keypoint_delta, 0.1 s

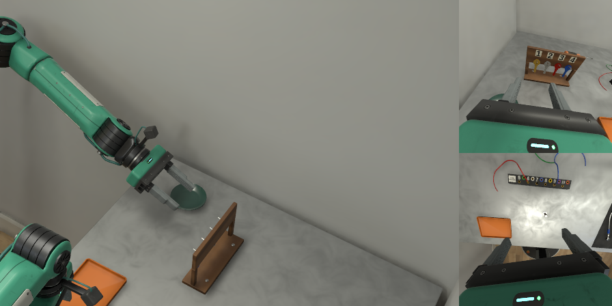R -216 1205 743, 0 100 0, -25 0 -97, 110. L 0 1337 1177, 80 39 -46, -50 0 -87, 60. Base. Camera 1438, 6 71 70, 100 -8 0

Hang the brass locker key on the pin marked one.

done
